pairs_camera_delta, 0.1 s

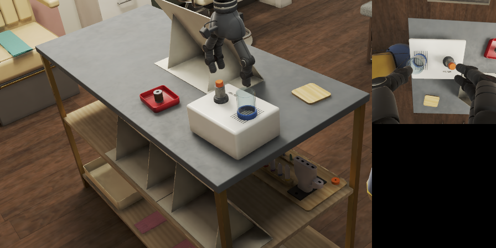R 122 -142 1313, 12 82 56, -57 -40 72, 102, tips 0 -63 177, 15 61 178, -15 62 178. Base. Camera 844, -14 -82 -55

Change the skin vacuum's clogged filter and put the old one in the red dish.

position x=+23 y=+14 z=-27 rotation rx=-0.2 ry=+0.2 rz=-0.3 grip=+4 thumb thumb_x=+0 thumb_y=-2 thumb_z=+0 index index_x=+0 index_y=+2 index_z=+0 middle middle_x=+0 middle_y=+1 middle_z=+0 | base forward=+0 left=+0 turn_left=+0.0
